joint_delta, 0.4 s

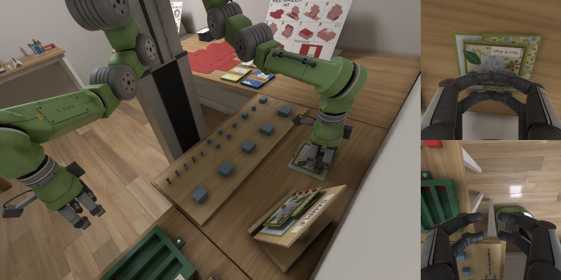R joints 56 -27 96 41 123 146 -114, 299 -515 910, 0 4 -100, -100 -1 0, 22, tips 18 -19 131, 18 19 130, -18 19 131, -18 -19 130. L joints -18 32 33 30 36 -112 -27, 624 19 817, 4 0 -100, -13 99 0, 0, tips 19 7 130, 18 -5 130, -18 -6 131, -18 6 131. Torso joints 681. Base. Camera 731 -429 1312, -60 43 -67, 70 69 -18

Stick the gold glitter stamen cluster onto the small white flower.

R498503498498499500502499t500499500i500500500m500500499r500500500 L500501488499492515493500t500496498i500507497m500508496r500492496 B500500500
